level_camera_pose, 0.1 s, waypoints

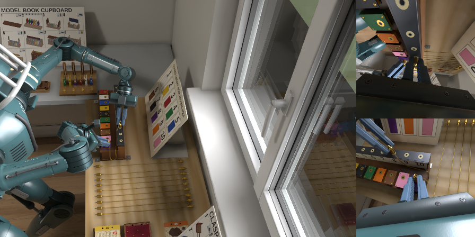R -195 1255 1130, 59 70 41, 55 2 -83, 10. L -142 1232 1231, -8 76 -64, 99 -1 -13, 10. Base. Camera 1349, 6 69 72, 100 -8 0
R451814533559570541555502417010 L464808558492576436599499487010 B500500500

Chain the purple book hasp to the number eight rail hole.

R451816532558571540556502417000 L464811558492577436599500487000
